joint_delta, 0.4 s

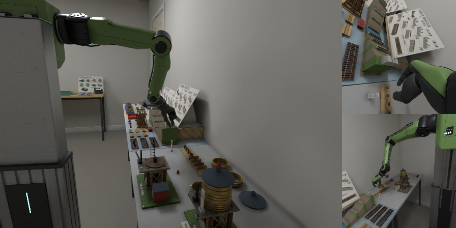R joints -63 85 101 -48 104, 233 -594 173, -22 -31 -93, 81 -59 0, 9, tips 15 30 125, 15 64 125, 6 44 74, -10 40 66. Torso joints 910. Base. Camera -827 -419 524, 95 -15 -26, -15 -99 3

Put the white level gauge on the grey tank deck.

R520466492501542501t500500500i500500500m500500500r500500500 B500500500
